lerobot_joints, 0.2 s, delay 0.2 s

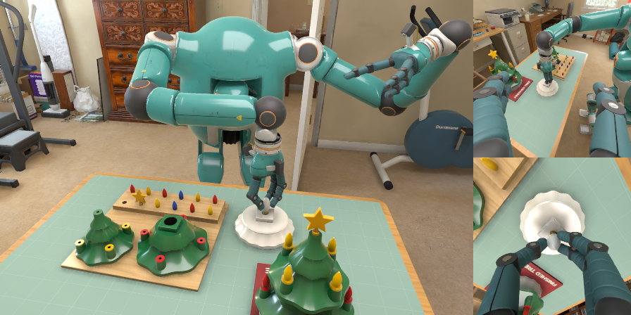R joints 103 27 -68 80 79 -91 -51, 513 44 88, 0 2 -100, -57 82 2, 13, tips 0 -15 145, 12 16 147, -12 15 146. L joints 43 62 34 107 -56 95 -127, 428 290 365, 19 -89 -41, -98 -19 -4, 126, tips 0 75 145, 12 -74 147, -12 -74 147. Torso joints 387. Base. Camera 1129 -82 553, -87 8 -48, 8 100 1
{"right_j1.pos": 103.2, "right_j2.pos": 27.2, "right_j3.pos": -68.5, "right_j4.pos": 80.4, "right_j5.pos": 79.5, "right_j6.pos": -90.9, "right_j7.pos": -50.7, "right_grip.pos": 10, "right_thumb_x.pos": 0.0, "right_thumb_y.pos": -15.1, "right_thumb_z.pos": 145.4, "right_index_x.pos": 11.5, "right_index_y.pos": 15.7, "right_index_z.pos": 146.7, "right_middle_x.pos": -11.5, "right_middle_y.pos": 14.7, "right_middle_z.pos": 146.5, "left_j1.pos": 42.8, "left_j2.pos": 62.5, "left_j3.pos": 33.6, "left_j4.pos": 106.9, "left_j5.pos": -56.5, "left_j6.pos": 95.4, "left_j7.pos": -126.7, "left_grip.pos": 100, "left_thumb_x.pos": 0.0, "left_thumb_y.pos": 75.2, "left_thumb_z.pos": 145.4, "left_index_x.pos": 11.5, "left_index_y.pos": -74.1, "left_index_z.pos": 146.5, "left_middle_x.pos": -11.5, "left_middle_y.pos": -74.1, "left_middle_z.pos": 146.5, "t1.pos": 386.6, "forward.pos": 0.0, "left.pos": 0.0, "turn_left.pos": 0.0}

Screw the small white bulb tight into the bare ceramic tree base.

{"right_j1.pos": 101.6, "right_j2.pos": 26.4, "right_j3.pos": -66.2, "right_j4.pos": 80.8, "right_j5.pos": 77.3, "right_j6.pos": -92.7, "right_j7.pos": -2.7, "right_grip.pos": 0, "right_thumb_x.pos": 0.0, "right_thumb_y.pos": -7.9, "right_thumb_z.pos": 142.8, "right_index_x.pos": 11.5, "right_index_y.pos": 10.8, "right_index_z.pos": 144.7, "right_middle_x.pos": -11.5, "right_middle_y.pos": 10.5, "right_middle_z.pos": 145.0, "left_j1.pos": 42.6, "left_j2.pos": 62.4, "left_j3.pos": 33.6, "left_j4.pos": 106.9, "left_j5.pos": -56.5, "left_j6.pos": 95.4, "left_j7.pos": -126.8, "left_grip.pos": 100, "left_thumb_x.pos": 0.0, "left_thumb_y.pos": 75.2, "left_thumb_z.pos": 145.4, "left_index_x.pos": 11.5, "left_index_y.pos": -74.1, "left_index_z.pos": 146.5, "left_middle_x.pos": -11.5, "left_middle_y.pos": -74.1, "left_middle_z.pos": 146.5, "t1.pos": 387.3, "forward.pos": 0.0, "left.pos": 0.0, "turn_left.pos": 0.0}
